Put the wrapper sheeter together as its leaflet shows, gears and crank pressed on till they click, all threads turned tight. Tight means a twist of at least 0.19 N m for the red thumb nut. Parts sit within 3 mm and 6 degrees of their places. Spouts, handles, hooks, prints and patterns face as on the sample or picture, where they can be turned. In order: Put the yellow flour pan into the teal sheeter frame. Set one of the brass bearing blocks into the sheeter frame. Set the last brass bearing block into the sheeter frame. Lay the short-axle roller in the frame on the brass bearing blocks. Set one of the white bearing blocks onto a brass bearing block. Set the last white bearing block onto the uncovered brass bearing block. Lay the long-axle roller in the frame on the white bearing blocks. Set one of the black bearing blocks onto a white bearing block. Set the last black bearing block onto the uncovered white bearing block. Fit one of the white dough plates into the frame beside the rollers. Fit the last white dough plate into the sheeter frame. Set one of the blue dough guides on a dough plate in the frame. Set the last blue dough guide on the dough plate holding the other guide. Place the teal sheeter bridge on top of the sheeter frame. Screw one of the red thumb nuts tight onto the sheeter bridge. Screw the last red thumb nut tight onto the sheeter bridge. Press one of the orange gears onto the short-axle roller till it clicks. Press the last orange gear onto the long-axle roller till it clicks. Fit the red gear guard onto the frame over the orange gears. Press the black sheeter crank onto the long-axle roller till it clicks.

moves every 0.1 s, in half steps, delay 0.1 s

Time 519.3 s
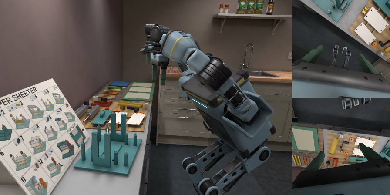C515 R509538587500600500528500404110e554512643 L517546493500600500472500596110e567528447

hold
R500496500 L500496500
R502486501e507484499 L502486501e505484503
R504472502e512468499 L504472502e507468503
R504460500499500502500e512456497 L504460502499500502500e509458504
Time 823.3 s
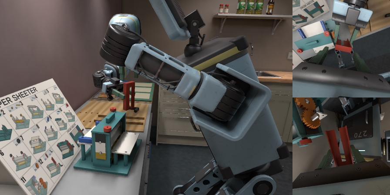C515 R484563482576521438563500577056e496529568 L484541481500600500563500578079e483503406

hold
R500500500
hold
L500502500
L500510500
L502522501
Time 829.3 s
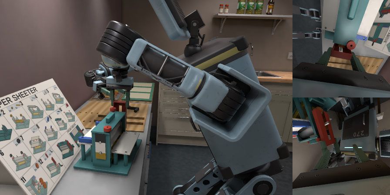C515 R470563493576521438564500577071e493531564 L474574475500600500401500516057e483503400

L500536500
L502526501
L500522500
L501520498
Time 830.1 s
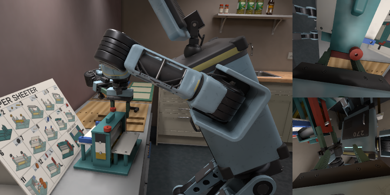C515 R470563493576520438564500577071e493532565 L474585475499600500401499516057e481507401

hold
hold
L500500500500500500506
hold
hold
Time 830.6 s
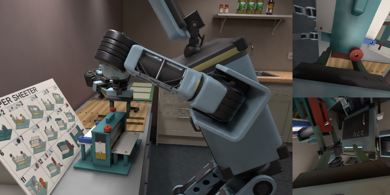C515 R470563493576520438564500577071e493532565 L474585475499600500401499516063e481507401

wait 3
R500504509501498503500 L500490500
R502510523502496505460 L500476500
R503518546506494512460 L500456500
R507528565509492518460 L499442497
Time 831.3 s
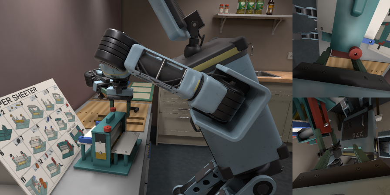C515 R470564495576522439563501578069e494532565 L474582475500600500401499516063e481506401

R509536584511490523469 L498438486
R509542597514488527500e527486537 L496440471500500500460
R509542604515486529500e529482536 L491452449500500500460e514474451
R509542604515486529500e531486537 L487468425498500499460e515480432
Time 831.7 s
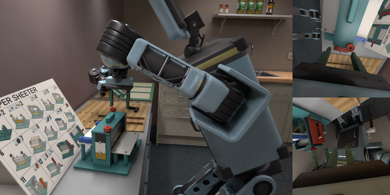C515 R472573516575542448555504583023e501529575 L473568470499600501401499516051e485499393

R507542603515486529500 L485480409498500499460e514492418
R507544603515486529500 L483488399500500500470e518500405
R507542603516486527500 L482488398e523504405
R506542605516486527500 L482488397e527508409
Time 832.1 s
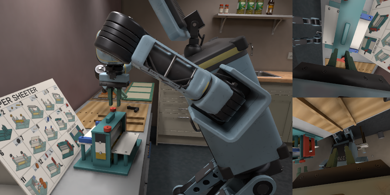C515 R474582538568563462545506589023e509527583 L470564450499600501401499516023e489499373

R504542604513486528500 L482488397498500499500e532510413
R504542604513486528500 L482488397e536514415
R504542604515486529500 L483490399e538518420
R505540602516486527500 L484496404e538520429
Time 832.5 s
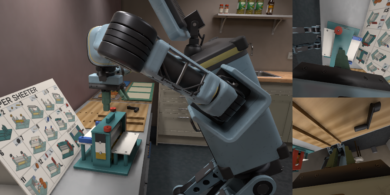C515 R475591561556579476535504594023e519527591 L466561427499600501401499516000e497502354

R505536593514488527500 L486510418e531522444
R502530580511490523500 L490526438
R501522558508492515500 L493548463
R501514536506494510500 L495566482
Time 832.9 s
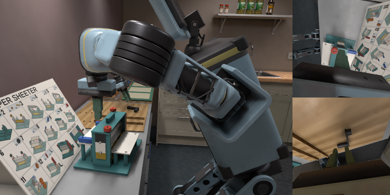C515 R475597579543589487527501596023e526529595 L463563412500600500401500516000e501506345

R499508515 L499578493
L501582498e487530498
R500500500 L502574501e488524503
L500562500e489520504
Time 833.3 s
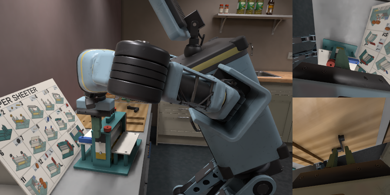C515 R475599584540591490524500597023e528529597 L463582410500600500401500516000e499514343

L500546500
L501528503
L502512501
hold
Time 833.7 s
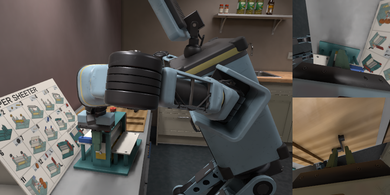C515 R475599584540591490524500597023e528530597 L463590410500600500401500516000e498517344

hold
R503508499
R505516498499500502500 L500500500501500498500
R512530497
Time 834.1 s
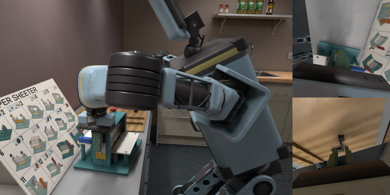C515 R476600584540591490524500597023e529530597 L463590410500600500401500516000e498517344

R518540495
R518542495
R515538496
R512528499
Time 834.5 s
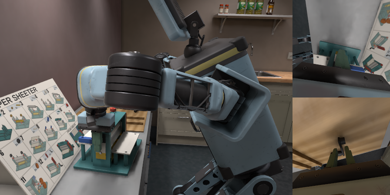C515 R479607583539591490524500597023e530532598 L463590410500600500401500516000e498517344

R507518499
hold
R501502498
R500500500500500500477
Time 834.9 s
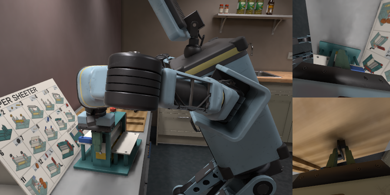C515 R481612582539591490524500597023e531534598 L463590410500600500401500516000e498517344

hold
hold
hold
hold
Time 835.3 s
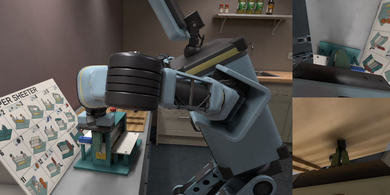C515 R481612582539591490524500597006e531534598 L463590410500600500401500516000e498517344

hold
R501490498
R499482497500498500500
R499476493496494498500
R500472487492488498500
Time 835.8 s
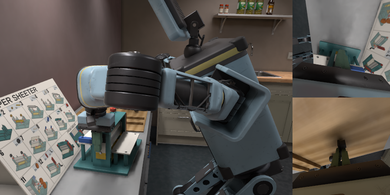C515 R481609582540591490522501597006e531533599 L463590410500600500401500516000e498517344

R499476478490480498500
R498484471486474496500
R499490464485470495500
R499494464482468496500
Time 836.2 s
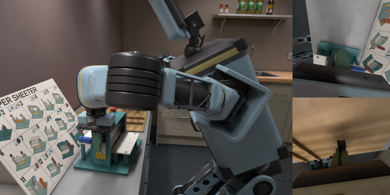C515 R480605577543590489507509599006e530532598 L463590410500600500401500516000e498517344

R499496464482468496500
R499496464482468496500
R499496464482468496500
R499496464480470495500
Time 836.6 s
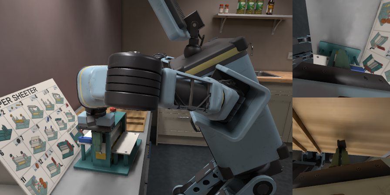C515 R480604569549587489483522596006e525533596 L463590410500600500401500516000e498517344

R499496464480470495500
R499494464479470497500
R499494464479470497500
R499496464479470497500
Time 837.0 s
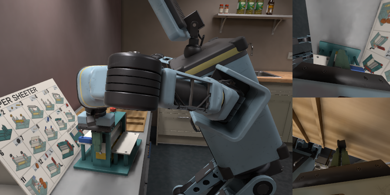C515 R480603561554583488463536585006e520534593 L463590410500600500401500516000e498517344

R499496464478470496500
R499494464478472496500
R499496464478472496500
R497494463478472496500
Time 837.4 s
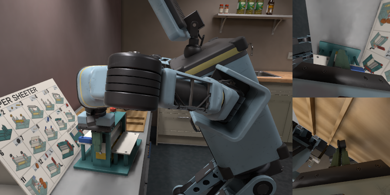C515 R480602553559580487447550568006e516535590 L463590410500600500401500516000e498517344

R499496464478472496500
R499496464477472498500
R499494464475472497500
R499494464476472495500e475502477
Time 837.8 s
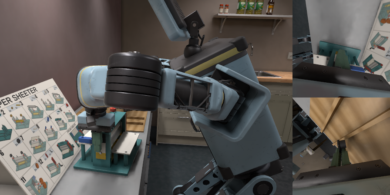C515 R480601545564576487436562545006e511537586 L463590410500600500401500516000e498517344

R497496463476474495500
R497496463475476497500
R499496464473474496500 L500502500
R498494466473474496500
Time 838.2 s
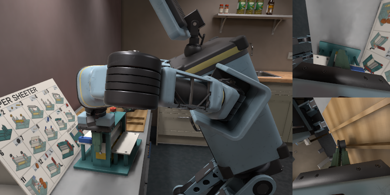C515 R479600537569571486431570519006e506538582 L463591410500600500401500516000e498517344

R499496464475476497500
R499494464472476498500
R499494464472476498500
R499496464473476496500
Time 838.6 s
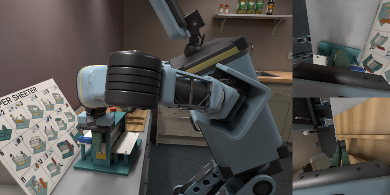C515 R479599529573567486432572491006e503541577 L463590410500600500401500516000e498517344

R499496464473476496500
R499494464470478497500
R497494463470478497500
R497496463470478497500e480500473
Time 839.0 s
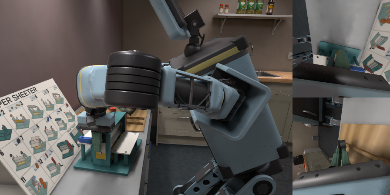C515 R479598521577562485437569464006e499544573 L463590410500600500401500516000e498517344

R499496464470478497500e480490473
R498494466470480497500e483498474
R497494463470480497500
R497494463470480497500
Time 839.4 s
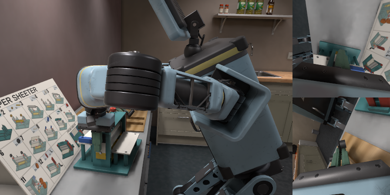C515 R478597513581557485447559440006e495544567 L463590410500600500401500516000e498517344

R499494464470480497500e483504470
R499494464469480496500e482498467
R497494463468480498500
R499496464468482498500
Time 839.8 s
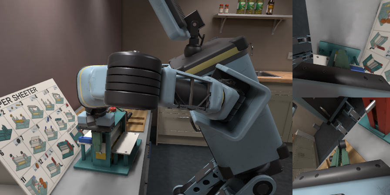C515 R478596505584551485459544420006e491546560 L463590410500600500401500516000e498517344

R498496466469484496500
R499496464469484496500e487508467
R497494463468484498500e487498467
R497494463468484498500e486504465
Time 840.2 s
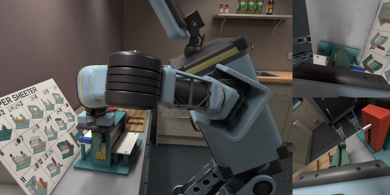C515 R478594496588545484473520406006e488549552 L463590410500600500401500516000e498517344

R497496468470484497500
R499496473475486497500
R500496482481492498500
R499498488489496499500
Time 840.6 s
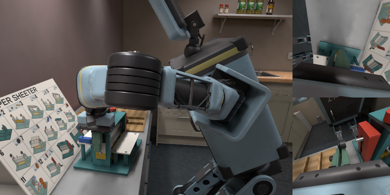C515 R477594491590541485482504402006e486551547 L463590410500600500401500516000e498517344

R501500494496498500500
R501500498
hold
R500500500500500500500
hold
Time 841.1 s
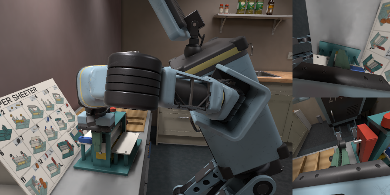C515 R477593490590540485483500401006e486552545 L463590410500600500401500516000e498517344

R500500496 L500500504
R498500490499500502500 L501498507
R498502486 L501496512
R497502483 L500496513
R497500483 L500498513
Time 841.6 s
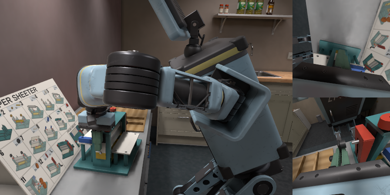C515 R477594488590541485484500401006e486552544 L463590411500600500401500516000e497517345

R497500483 L500498509
R498500486 L500498504500498500500
R497500488
R498500490
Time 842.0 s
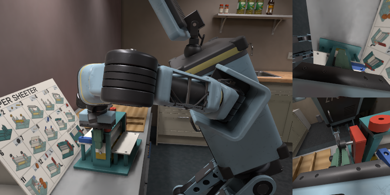C515 R477594484590541485483500401006e485553540 L463590413500600500401500515000e496516346

R499498493
R499498497
hold
hold
R500498496
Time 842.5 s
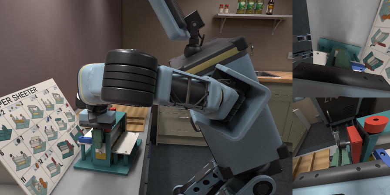C515 R476594483590541485483500401006e485553539 L463590413500600500401500515000e496516346

R498498490 L501500503
R497498488
R497498488 L502500505
R497498488 L502500510
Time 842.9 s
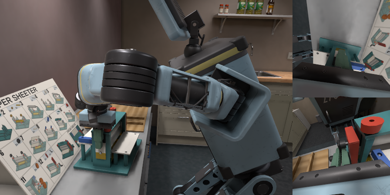C515 R476594481590541485484500401006e485553537 L463589413500600500401500515000e496516346

R497498483 L503500512
R497498479 L503500517
R496498476 L504500520
R497496474 L503500521
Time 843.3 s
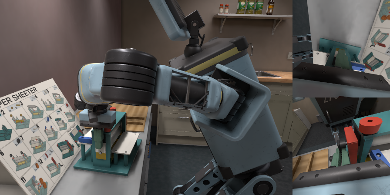C515 R476594481590541486485500401006e484553536 L463589413500600498401501515000e495516347

R495496473 L504500524
hold
hold
R496496480 L502500519
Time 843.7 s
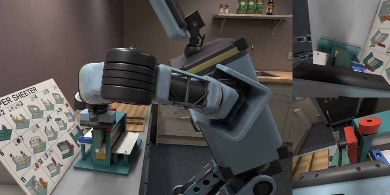C515 R476594481590541487486500401006e484553536 L463589413500600497401501515000e495516347

R499496488 L502502514
R500496496 L501500507
R501496503 L501500503
L499500502
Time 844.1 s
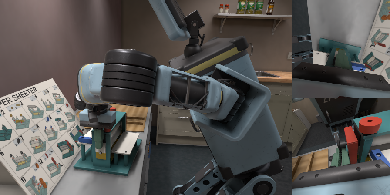C515 R476594481590541485484500401006e485553538 L463589413500600499401500515000e496516346

L500500500
R499498502
hold
R500500500500500500500
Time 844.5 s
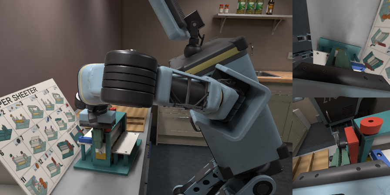C515 R476594481590542485484500401006e485553538 L463589413500600500401500515000e496516346

hold
hold
hold
R500500500
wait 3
R500500500500500500510
R500500500500500500505
hold
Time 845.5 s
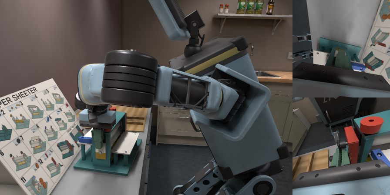C515 R476594481590542485484500401007e485553538 L463590413500600500401500515000e496516346

hold
hold
hold
hold
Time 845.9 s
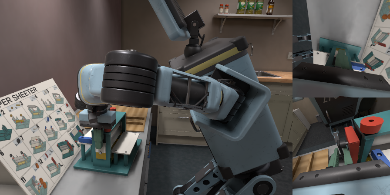C515 R476594481590542485484500401016e485553538 L463590413500600500401500515000e496516346

hold
hold
hold
hold
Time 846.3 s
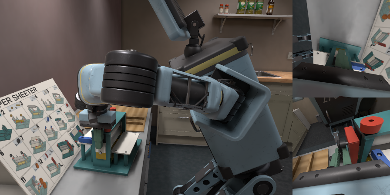C515 R476594481590542485484500401011e485553538 L463589413500600500401500515000e496516346

R496496500 L500500496
R490492502498500499500e495490491 L498500490
R480490504e492470481 L498494481
R476488504e490454471 L496488476500500500540
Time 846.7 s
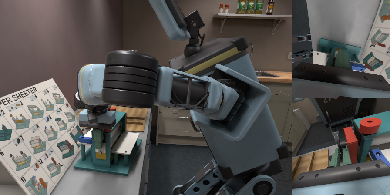C515 R475593482590541485484499401011e484552537 L463589413500600500401500515000e496517345

R479490503e490454469 L496484480500500500540
R483492503e492462470 L498484486500500500540
R486494502501500498500e495466464 L498484490500500500540
R491496500500500496500e497460454 L496484489500500500532
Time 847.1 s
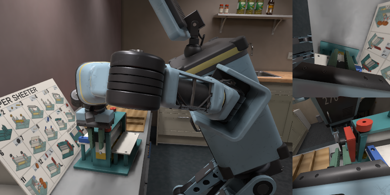C515 R471591482590541485484499401011e482544531 L463587408500600500401500515028e499516342

R491498500501500498500e499456446 L497484488
R485492504501502503500e502456450 L497476488
R488492503500502504500e502474472 L497454483
Re500492491 L496444480
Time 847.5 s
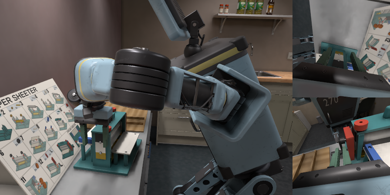C515 R467589483590541484483500401011e482534519 L462581405501600500401500515060e502514340

L499464488
hold
R499500502 L498500499
hold
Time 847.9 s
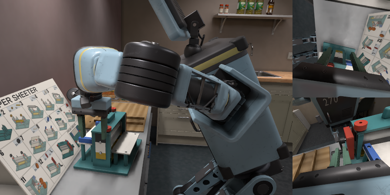C515 R467589483590541484483499401011e482533519 L462575403501600500401500515060e504513339

hold
R503500508
R504500520500500500540
R505498536500500500540e500492538
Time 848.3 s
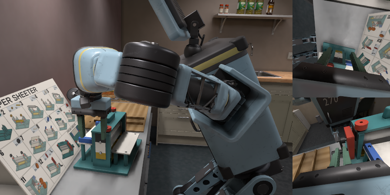C515 R468590484590541484483499401011e482533521 L461575403501600500401501515060e504513339

R506500547500500500540e500496551
R508500553500500500530e505496560
R509500551e505498555
R506500538e506500543
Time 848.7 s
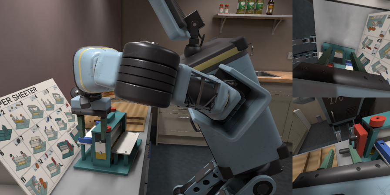C515 R469590493590541484483499401054e483532530 L461575403501600500401501515060e504513339

R504500524e503502526
R501500512
hold
hold
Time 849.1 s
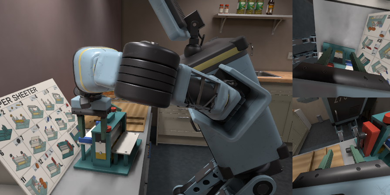C515 R470590499590541484483499401055e483532536 L461575403501600500401501515060e504513339

hold
hold
hold
hold
